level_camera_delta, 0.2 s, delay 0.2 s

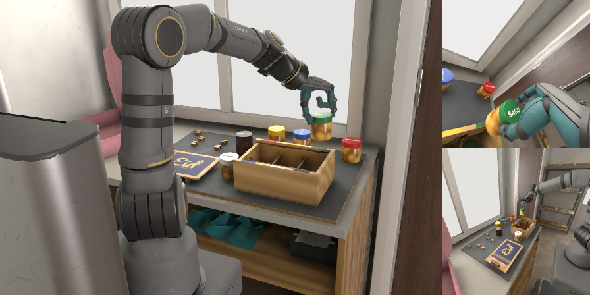R 212 327 902, 17 98 4, 96 -18 23, 28, tips 13 10 104, 13 66 105, 5 37 54. Base. Camera 500, -2 40 92, 100 6 0

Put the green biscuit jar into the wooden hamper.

R482521481500494501485t500508499i500492499m500500500
